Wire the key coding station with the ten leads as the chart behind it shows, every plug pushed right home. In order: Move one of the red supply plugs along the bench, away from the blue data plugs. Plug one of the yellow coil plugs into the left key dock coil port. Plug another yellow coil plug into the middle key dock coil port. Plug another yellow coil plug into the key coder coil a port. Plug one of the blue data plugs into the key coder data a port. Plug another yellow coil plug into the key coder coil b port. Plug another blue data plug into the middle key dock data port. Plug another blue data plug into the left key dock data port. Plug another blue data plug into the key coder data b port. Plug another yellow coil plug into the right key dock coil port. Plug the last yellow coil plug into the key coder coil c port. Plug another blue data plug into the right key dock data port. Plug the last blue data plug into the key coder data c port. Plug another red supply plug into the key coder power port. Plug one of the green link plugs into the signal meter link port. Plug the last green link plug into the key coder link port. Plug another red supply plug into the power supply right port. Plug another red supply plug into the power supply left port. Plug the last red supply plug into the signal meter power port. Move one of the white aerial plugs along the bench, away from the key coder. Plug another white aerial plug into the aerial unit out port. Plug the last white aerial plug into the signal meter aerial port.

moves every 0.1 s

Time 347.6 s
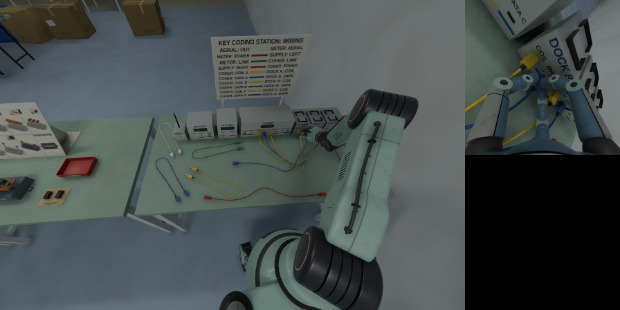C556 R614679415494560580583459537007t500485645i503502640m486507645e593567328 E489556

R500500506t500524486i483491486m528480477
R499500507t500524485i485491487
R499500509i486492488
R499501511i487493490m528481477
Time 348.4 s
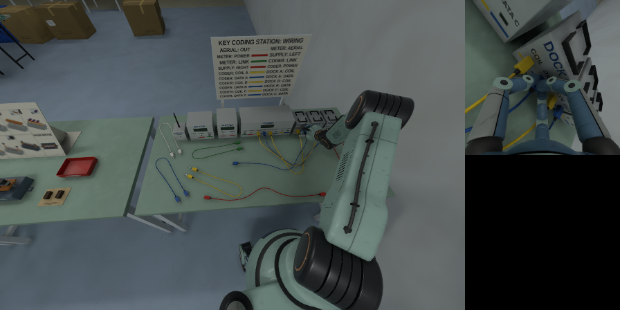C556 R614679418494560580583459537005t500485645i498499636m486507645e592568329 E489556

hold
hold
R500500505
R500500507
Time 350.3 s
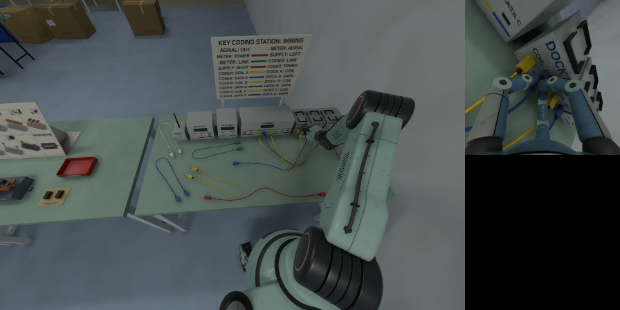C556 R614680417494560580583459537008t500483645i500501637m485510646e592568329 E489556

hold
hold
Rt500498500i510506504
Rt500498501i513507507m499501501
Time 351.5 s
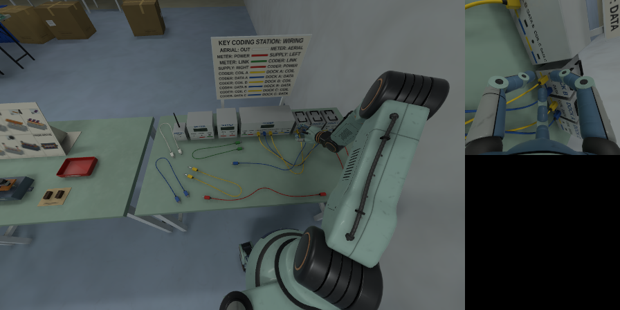C556 R596668402474561575570458558029t500477646i520511646m480511647e589554323 E489556

R448495476498476500500
R448497477498475500500
R447499477498473500500
R447499478498472500500
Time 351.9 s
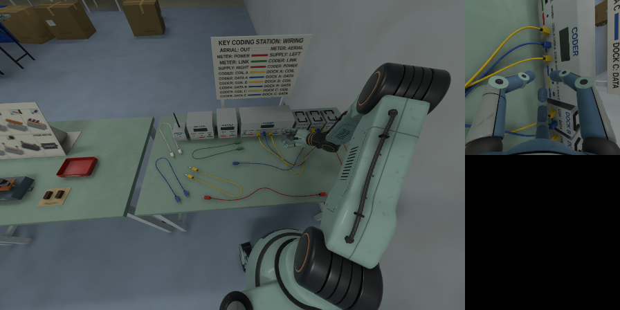C556 R572667392450563559544460580029t500477646i520511646m480511647e584549323 E489556

R448500478498471499500
R448502477498471499500
R447503478498471499500
R447503478498472499500
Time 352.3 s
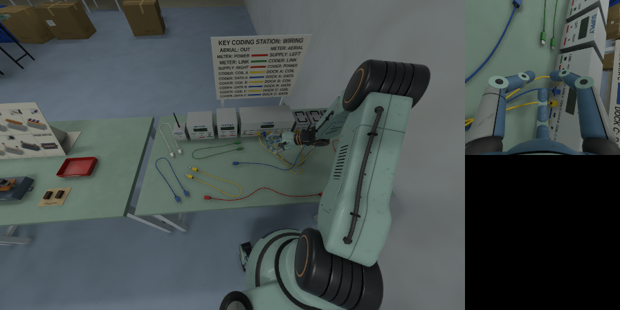C556 R549667382431565533506461592029t500477646i520511646m480511647e577549325 E489556

R447505478499473499500
R447506478499474499500
R447509478499476499500
R448512479499477499500
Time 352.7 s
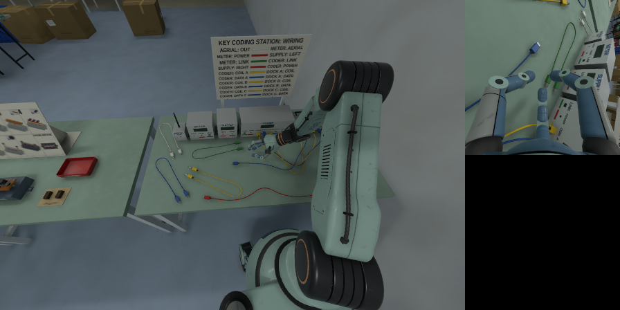C556 R528670373426566508476462589029t500477646i520511646m480511647e565551329 E489556

R450518480499478499500
R455524481500480499500
R470525487500487500500
R485523494500495500500
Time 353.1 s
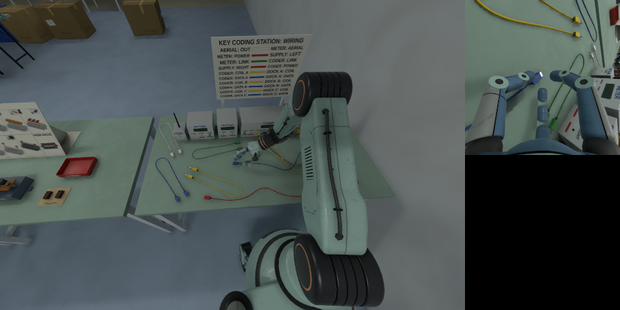C556 R509680364427567486451463579029t500477646i520511646m480511647e553559335 E489556

R495514498500499500500
hold
hold
hold
R495500503
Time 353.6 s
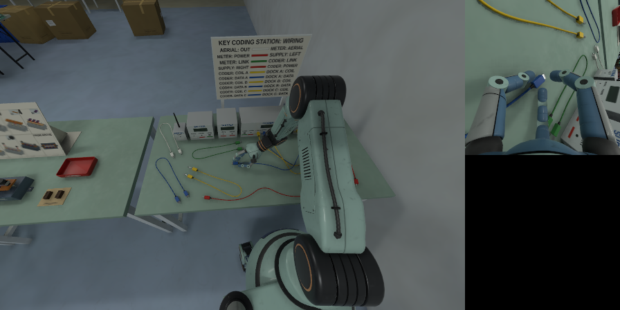C556 R509683364427567486451463579029t500477646i520511646m480511647e552561336 E489556

R491501505500501501500
R493506504
R498510501
R500512500
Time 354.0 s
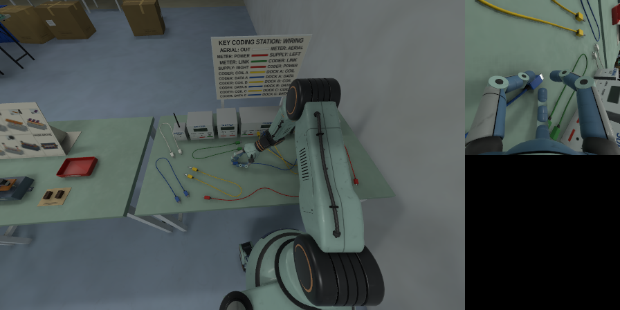C556 R506685365427567487452463579029t500477646i520511646m480511647e551564337 E489556

R500510500
R500506500
hold
Rt500498501
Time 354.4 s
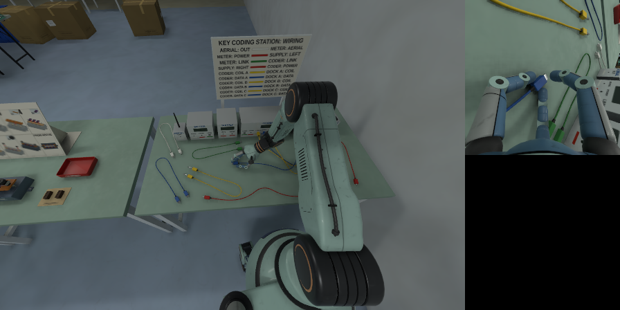C556 R506687365427567487452463579028t500479646i520511646m481512647e551566338 E489556

hold
Rt500503501i495498500m505496500
Rt500501500i497498499m503497499
Rt500507498i489494495m511493495
Rt500513494i482490490m518490490
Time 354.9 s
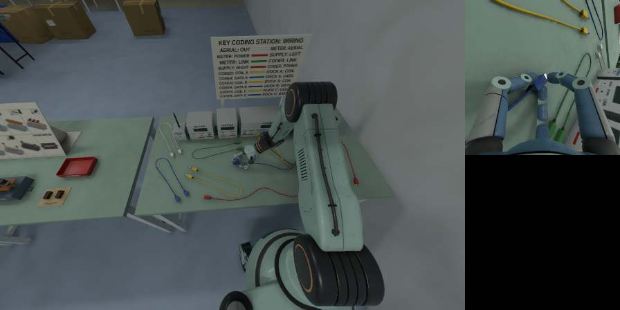C556 R506688365427567487452463579019t500482645i515509645m485509645e551567338 E489556

Rt500512495i485491492m515491492
Rt500506498i497498499m505493497
R500501500t500504499i503502503m503492498
Rt500506498i502501502m505490496
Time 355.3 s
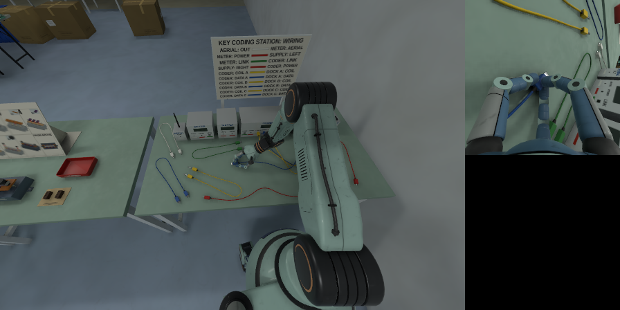C556 R506688365427567487452463579009t500485645i507504642m488510645e551567338 E489556

Rt500507496i498499499m507489494
Rt500509495i494497496m510488492
Rt500510495i493496496m511487492
Rt500507497i498499499m507489494
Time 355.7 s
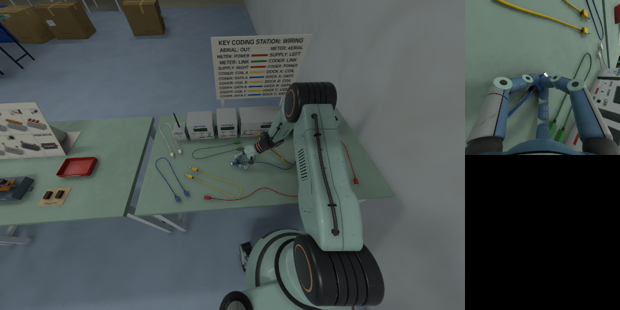C556 R506688365427567487452463579008t500485645i505503640m488509645e551567338 E489556

Ri499500500
R500500500
Rm508488494
hold
hold
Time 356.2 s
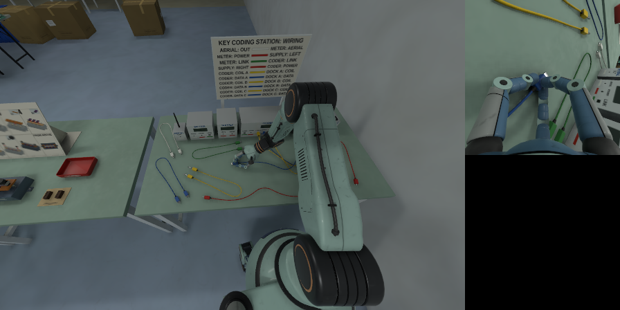C556 R506688365427567487452463579008t500485645i505503641m488509645e551567338 E489556

R500497500
R500494500
R500492500m507488494
R500492500
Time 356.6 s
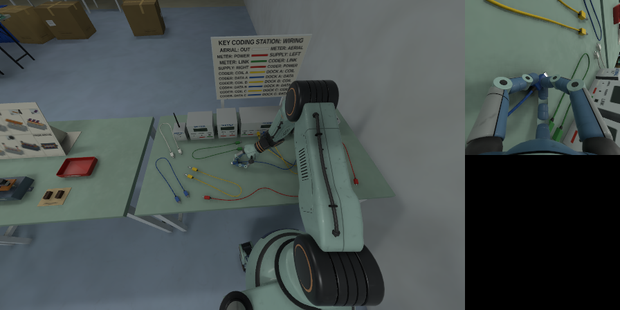C556 R506686365427567487452463579008t500484645i504503641m488508645e551565338 E489556

R500494500
Rt500505498i504502502m502492497
hold
hold
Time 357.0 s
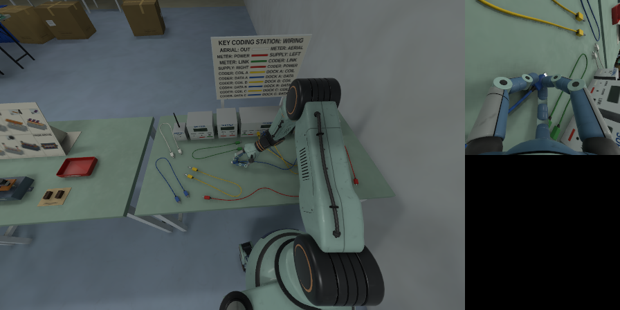C556 R506684365427567487452463579011t500484645i507504642m486508645e551564337 E489556

hold
hold
R507489503500502500500
R516477507500506500500
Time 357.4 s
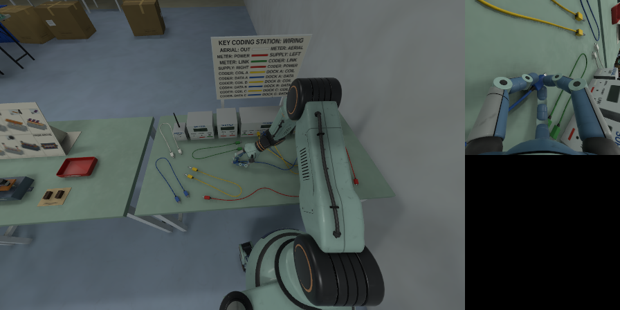C556 R507683366427567488453463580012t500484645i508505642m485507645e552562336 E489556

R528471513500515501500
R538472519500525501500
R541478523500530502500
R540484523500531502500
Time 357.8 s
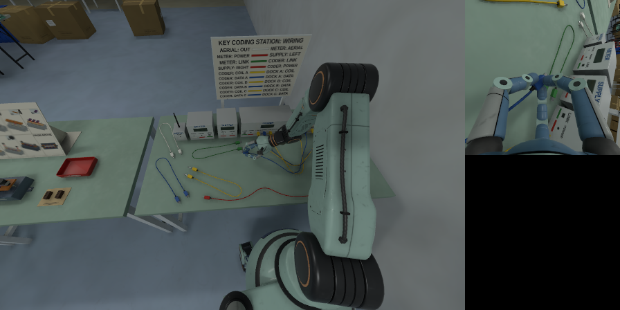C556 R522671374425565513482462591012t500484645i508505642m485507645e561551330 E489556

R537490521500531502500t500506497i498499499m507492496
R535493520501531502500t500507496i496498497m509491494
R534497520501531501500t500509496i494497497m511490493
R533499519501531501500t500510495i494496497m513489492
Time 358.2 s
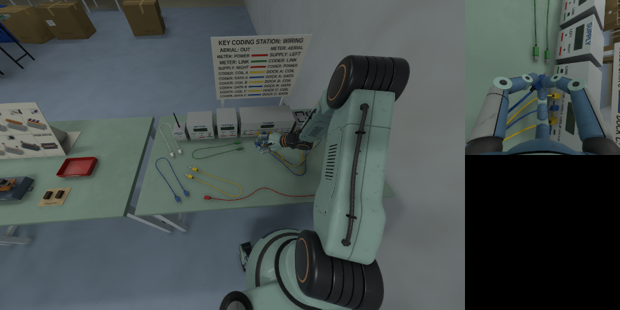C556 R538668384438564545526462589009t500484645i505503640m486508645e567547326 E489556

R532501520501532501500t500512494i495496497m514487491
R533503521502532501500t500512494i496497497m514486490
R535506522502532500500
R536509524502532500500
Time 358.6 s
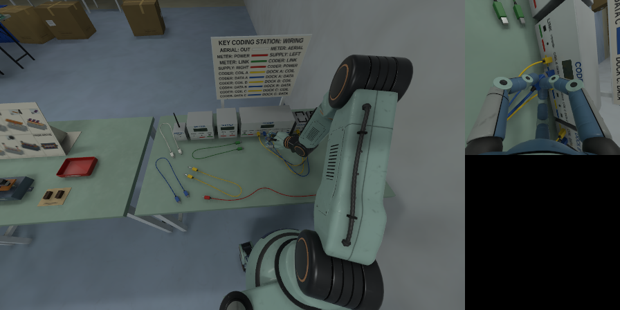C556 R554669394465562570564461567006t500485645i502501639m487508645e568547327 E489556

R536515527502532500500
R535519529502530500500
R524520525501520500500
R512518519501510499500
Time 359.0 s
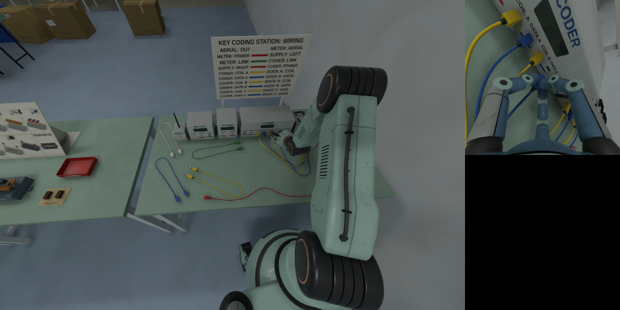C556 R570676405494560579585461536006t500485645i502501639m487508645e566555332 E489556

R504512511
Ri497499499m513486490
R499500500500501500500t500510495i500501500m510487492
R499500500t500508496i502503502m507489494
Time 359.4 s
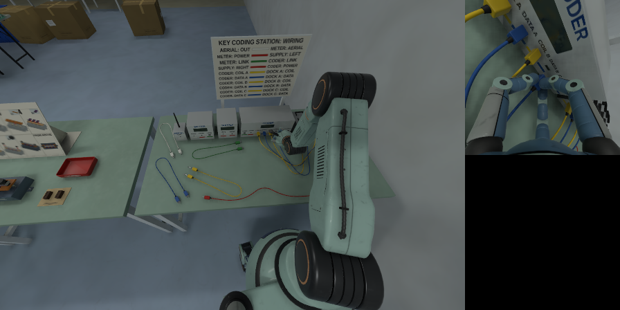C556 R571679408498560580586460532006t500485645i502501639m487508645e565558334 E489556

hold
hold
Rt500507497i503501501m505491496
R499500503498497500500t500505498i505501502m503493497
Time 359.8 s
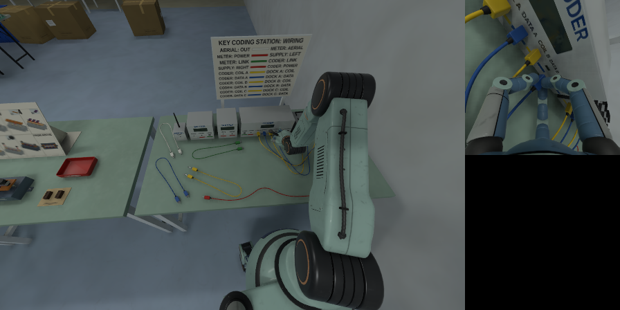C556 R571679408498560580586460532009t500485645i504504641m487508645e565558334 E489556

R498500508494491500500i504501502
R499500508493491499500
R500500505i499500500m506492496
R500500503499499500500i501500500m505493497
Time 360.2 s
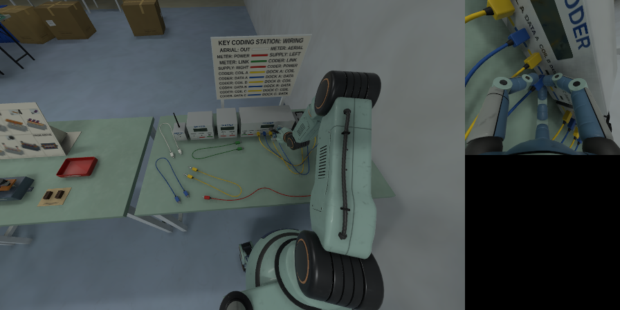C556 R570679411491566575582462543011t500484645i508505643m486508645e566558333 E489556

R500501502
R501501503
R501501504501500500500
R500500503
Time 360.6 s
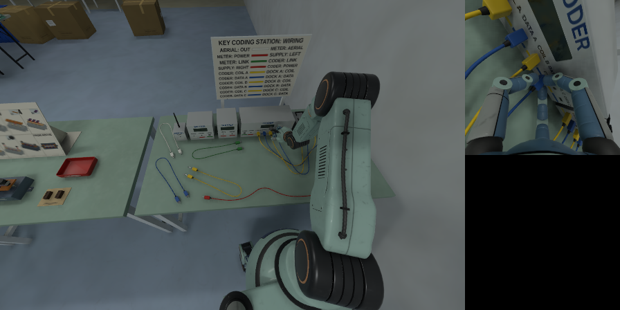C556 R570680412491565575582462543012t500484645i509505642m486508646e567559333 E489556

R499500502501500500500
hold
R500500501t500506497i497499499m507492495
Rt500508496i495498498m509491494
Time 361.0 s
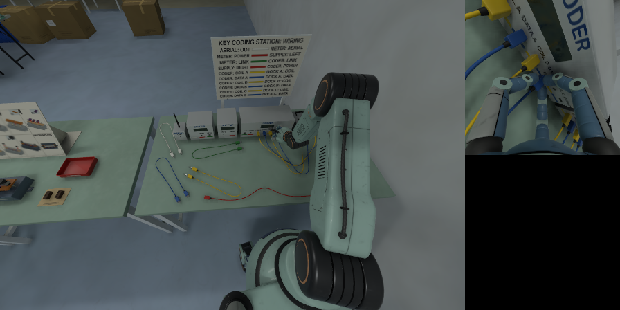C556 R570680412491565575582462543012t500484645i509505642m485508646e567559334 E489556

R500500502501500500500t500513493i489494493m516486489
R500500503502500500500t500520488i483490486m524482481
R500500504503500501500t500522486i483490485m527481477
R500500505504500501500t500523486i487493490
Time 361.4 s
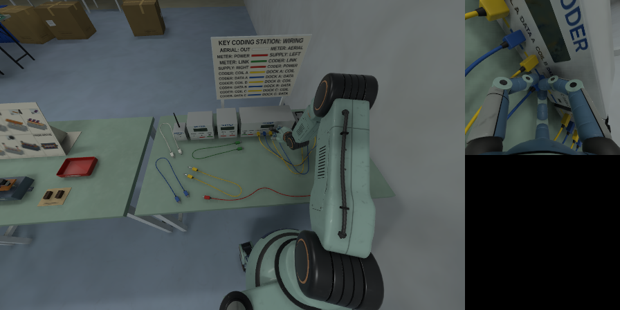C556 R570680413490563577582461542004t500485644i500500637m487507645e567560334 E489556

R499500506i489494492m527481478
R499501506502500500500
R500501507i490494493
R500501508
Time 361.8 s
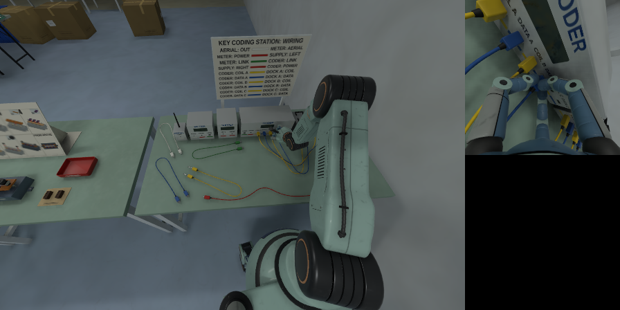C556 R570679414490561579582460541004t500485644i500500637m487507645e567561335 E489556

hold
R499500506
hold
Ri491495494m527480477
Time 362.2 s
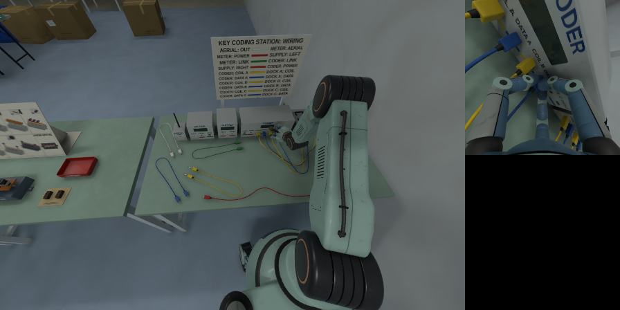C556 R570679415490561579582460541004t500485644i500500637m487507645e567561335 E489556

hold
R500500503500500500500
R500500499
R500500497499500500500
hold
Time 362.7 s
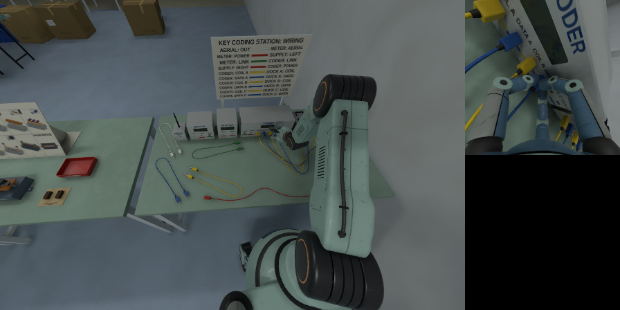C556 R570679414490562578582461541004t500485644i500500637m487508645e567560334 E489556

Rt499520488i493496496m524480480
Rt499523486i491495494m527479477
Rt499523485m527479476
Rt500512494i495497497m515488490
R500500498t500499500i499500500m500499500
Rt500498500i502501500m498501500
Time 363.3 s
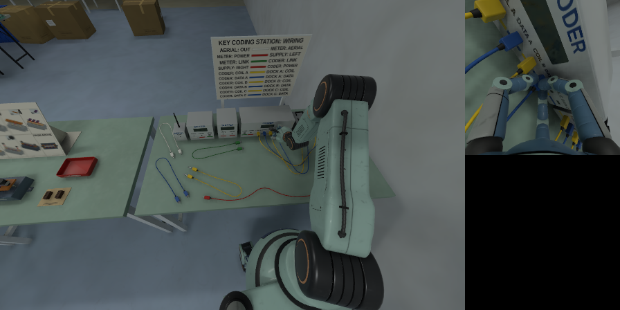C556 R570679414490562578582461541006t500484645i501501638m486509646e567560334 E489556

R500500498t500497500i504502501m497501500
Ri503502500m498501499
hold
Rt500501500
Rt500499501i508505505m498501501
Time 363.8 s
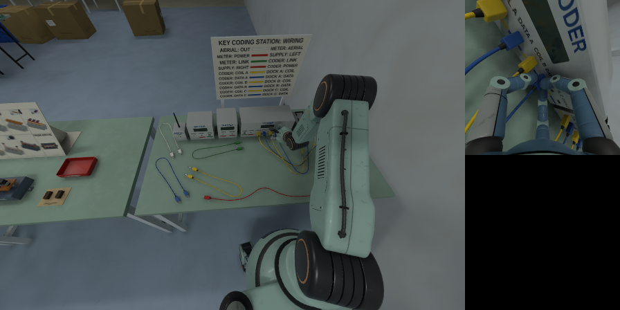C556 R570679414490562578582461541012t500482645i504503638m484510645e567560334 E489556

R500500499t500497501i512507507m497501501
R500499497t500496501i512506506
R498493493t500497501i509504504m498501501
R494484487500499500500
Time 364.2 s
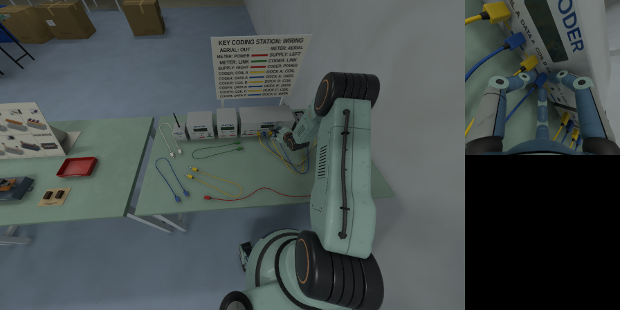C556 R569677411490562578582461541026t500478646i517509645m481511646e567558333 E489556

R483478480500496500500i503502501
R468478474500492500500t500499500
R456483472499490500500i502501501
R450488473499489500500
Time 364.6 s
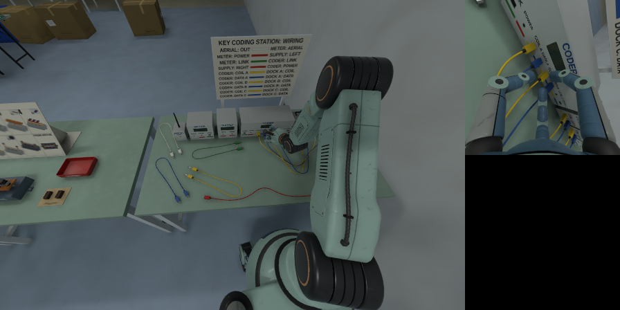C556 R554669400482562576577461551029t500477646i519511646m481511647e561548328 E489556

R447492474499487500500
R447495475499487500500
R446497475499486500500
R447498476499486500500
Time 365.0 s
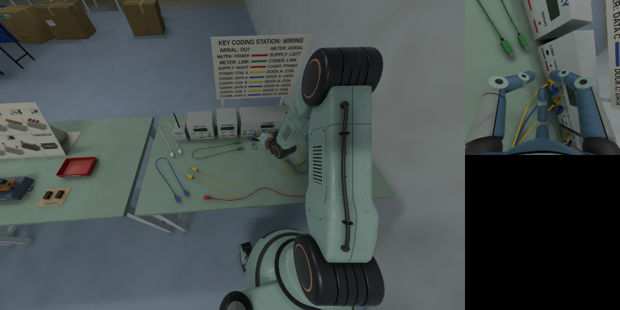C556 R531667389468563570565461565029t500477646i520511647m481511647e551543325 E489556

R446499476499485500500
R446499476499485500500
R446500475499485500500
R447501476499485500500
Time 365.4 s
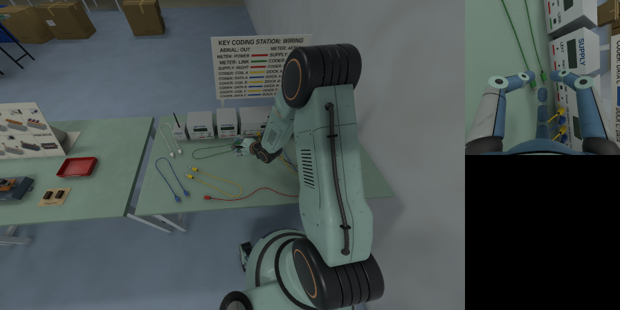C556 R507666378454565561549461578029t500477646i520511647m481511647e540541323 E489556

R447502476499485500500
R447503476499485499500
R447504476499486499500
R447504476499486500500
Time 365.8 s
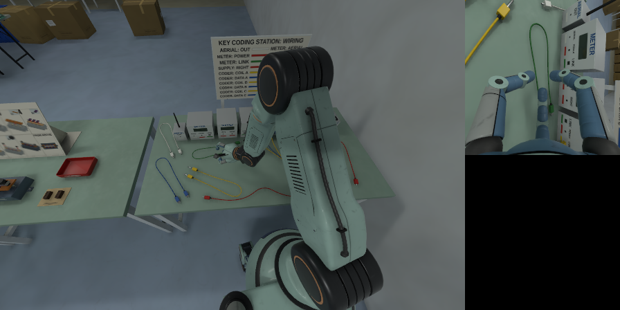C556 R486668369444566551533462586029t500477646i520511647m481511647e528541321 E489556

R446506476499487500500
R448509476500488500500
R449514476500488500500
R451520478499488500500
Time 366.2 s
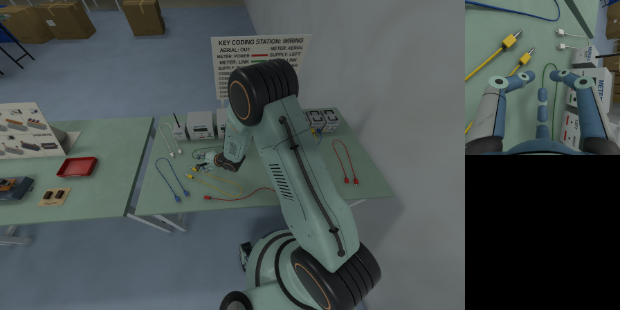C556 R463672358436566539516462591029t500477646i520511647m481511647e515546318 E489556

R461524482499491500500
R477524489500495500500
R490518495
R497509499
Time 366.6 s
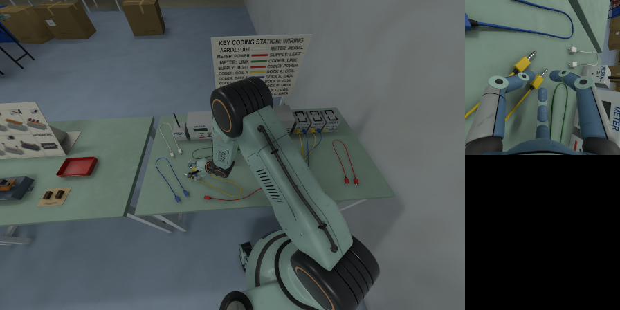C556 R451682352433567533508463592029t500477646i520511647m481511647e506555319 E489556

hold
R501500500
hold
R500501503500498500500
R499503509499496500500
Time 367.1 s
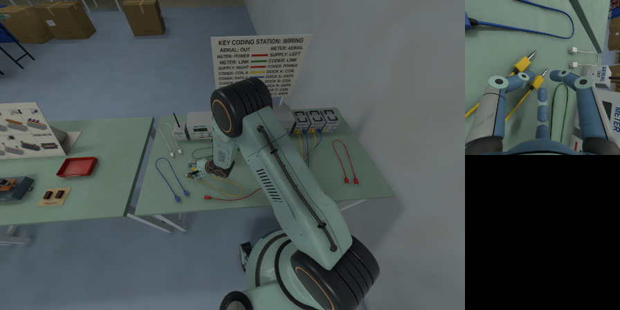C556 R451682352433567532508463592029t500477646i520511647m481511647e506555320 E489556

R499506510499496500500
R500509505500497500500
R500511501
R500512500
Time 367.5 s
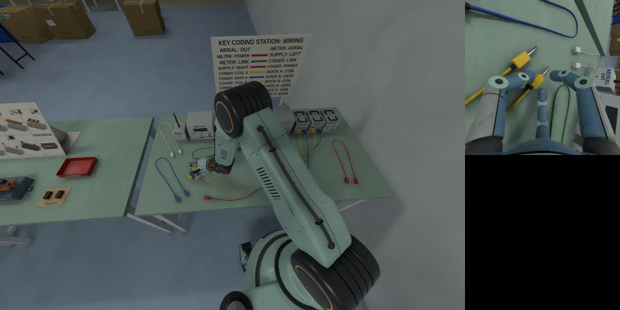C556 R450686355431567528503463593029t500477646i520511647m481511647e507559322 E489556

R500508500
hold
Rt500498501m499500500
R500502500
hold
Rt500508501i495498500m507495500
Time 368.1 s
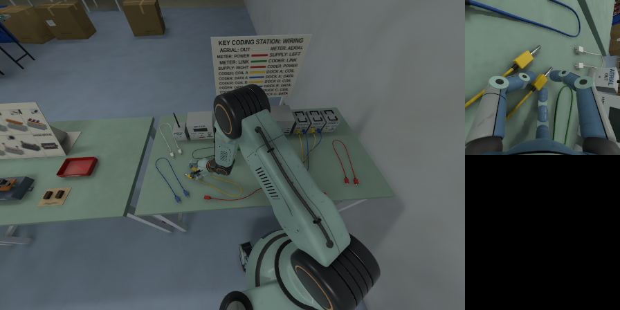C556 R450688355431567528503463593028t500479646i520511647m481512646e506561323 E489556

Rm508495500
Rt500504501i495498500m504497500
Rt500499500i495497500m499499500
R500501500t500501500i498498500m502498499
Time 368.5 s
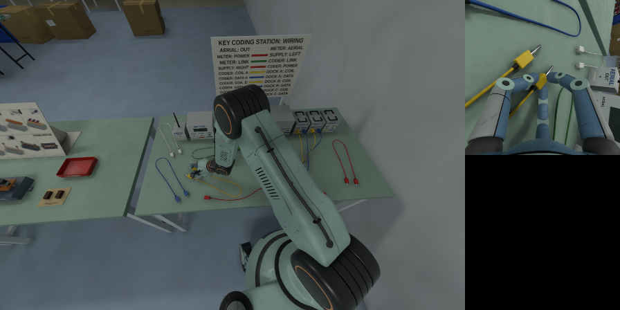C556 R450688355431567529503463593017t500485647i514508647m485510647e506561323 E489556

Rt500507497i493496496m510493495
R500501500t500513494i487492491m517489490
Rt500516491i483490488m521486486
Rt500511495i493496496m513488492
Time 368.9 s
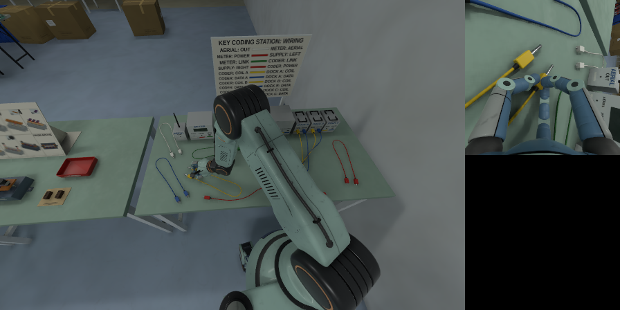C556 R450688355431567529503463593007t500487646i505503641m489511646e506561323 E489556

R500501500i498499499m512487492
Rm512486492
hold
Rt500512494i496498499m514484490
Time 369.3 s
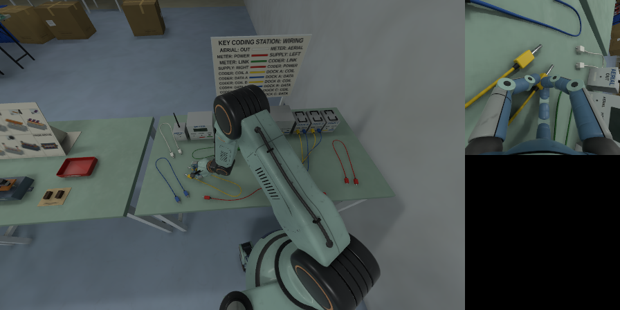C556 R450688355431567529503463593007t500487646i505503641m488511647e506562323 E489556

Rt500513493i495497497m516483488
Rt500515492i493496496m518481486
R505496501500501499500
R514486502501502498500
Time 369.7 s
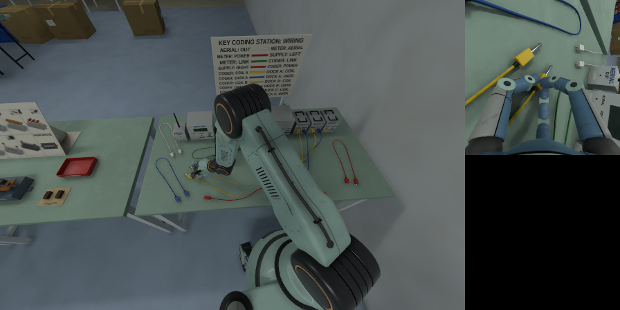C556 R452687355432567529503463593006t500487646i503502641m488510647e507561323 E489556

R528478504503505494500t500510495i500501501m512484491
R543477508506508488500i501501501
R552479511507510484500t500512494i499500500m513482489
R555482512506511483500t500514492i496499498m515481487
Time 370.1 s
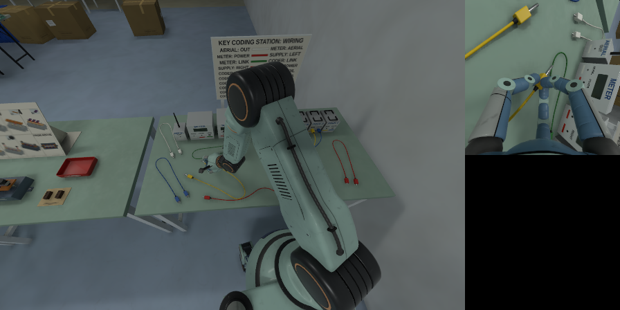C556 R472677359450575543507454589006t500487646i504502641m488510647e514547319 E489556

R556485514504511482500t500516491i494497496m517480485
R557488515502512483500i495497497m517480486
R557490516501512484500t500515492
R557491516499513485500
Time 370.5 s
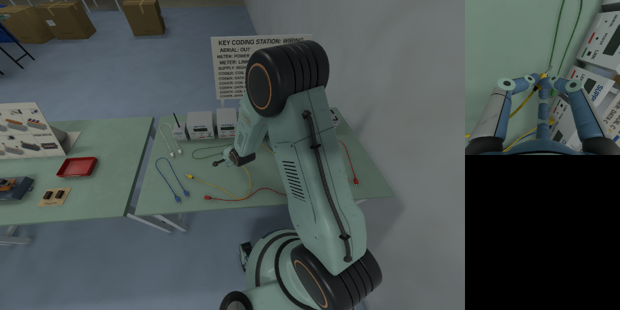C556 R497673366476583551510450586005t500487646i503502641m487509647e522537315 E489556

R557492516497514487500
R558493517495514489500i497498498m516480486
R559494518494514492500
R559495518493515496500
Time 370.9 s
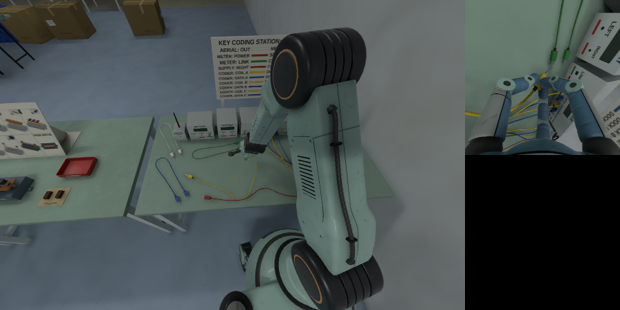C556 R523670373498589546521455587005t500487646i503502641m487509647e532533314 E489556

R560496517493516499500
R560497517494515502500t499516491i498499499
R561498517495515505500
R562499516496515506500t499511494i505503503m511483491
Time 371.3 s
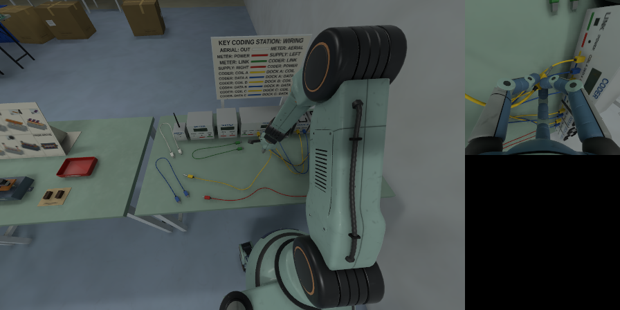C556 R549668380502592538543465583005t500487646i503502641m487509647e546533317 E489556

R562500516497514506500t499511494
R560501515497513506500t499512494m512483490
R560502514498513506500t500509496i501500500m509490494
R560502514499512506500
